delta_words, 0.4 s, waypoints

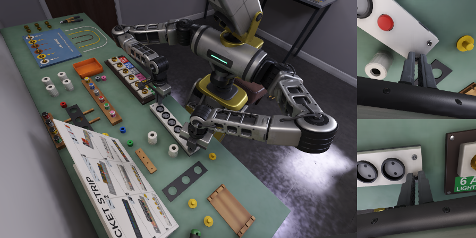R -40 648 608, -1 100 0, -71 0 71, 8. L 113 647 355, 0 100 0, 89 0 -46, 8. Base. Camera 696, 7 79 61, 100 -9 0

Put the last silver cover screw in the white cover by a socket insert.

R down 2 cw 56 close 7 L left 1 near 1 cw 55 close 7 B500500500
